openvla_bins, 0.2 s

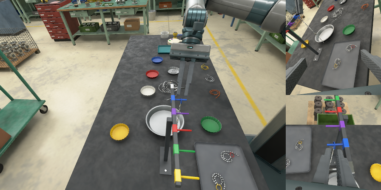R 139 -10 502, -17 99 0, -95 -16 26, 14. L 440 229 257, -43 -13 89, 89 6 44, 128. Camera 646, -7 -72 -69

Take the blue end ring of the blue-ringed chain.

127 135 128 128 128 128 27 128 128 128 128 128 128 255
